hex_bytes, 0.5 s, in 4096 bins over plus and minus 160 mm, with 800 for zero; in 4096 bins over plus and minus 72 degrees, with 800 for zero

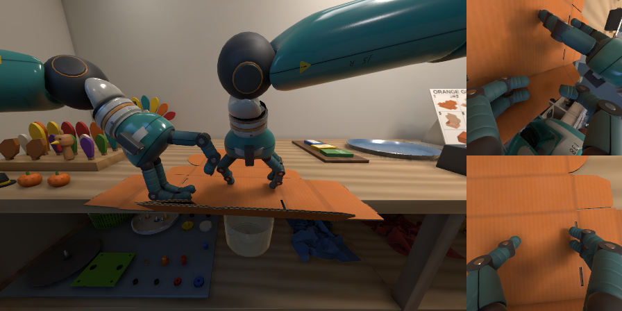R 40 159 327, 10 87 48, 99 -6 -10, 77, tips 0 -47 145, 12 47 147, -12 49 146. L -52 125 237, 74 67 -5, 67 -74 -5, 42, tips 0 30 129, 12 -29 131, -12 -29 131. Base. Head 0 17. Camera 1080, 0 29 96, 100 0 0

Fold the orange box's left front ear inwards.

80080080080080080062C8008008008008008008008008008118017E9800800800AC5800800800800800800800800800800800800800800
